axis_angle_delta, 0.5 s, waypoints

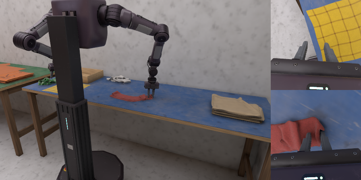R 416 -316 14, -3 4 -100, 58 -82 -5, 24. L 130 421 156, 8 46 -88, 94 -32 -8, 43. Base. Camera -869 -831 576, 84 43 -35, 45 -89 0

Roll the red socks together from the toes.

right position: -0.2 0.3 0.0; gripper: 1.6
left position: 0.0 0.0 0.0
base: 0.0 0.0 0.0
